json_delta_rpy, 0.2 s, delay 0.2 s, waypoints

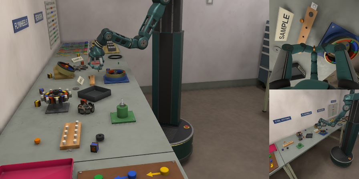R 458 -316 861, -1 0 -100, -43 90 0, 6, tips 0 -12 136, 10 6 136, -10 6 136. Base. Camera 1907 550 1321, -87 -36 -34, -38 93 -2

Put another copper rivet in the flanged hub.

{"arm": {"position": {"x": -61.9, "y": 71.9, "z": 10.0}, "rotation": {"roll": 0.5, "pitch": 2.0, "yaw": -3.5}, "grip": 0.00, "thumb": {"thumb_x": 0.0, "thumb_y": 4.0, "thumb_z": -3.0}, "index": {"index_x": -6.0, "index_y": -3.0, "index_z": -4.0}, "middle": {"middle_x": 6.0, "middle_y": -3.0, "middle_z": -4.9}}}
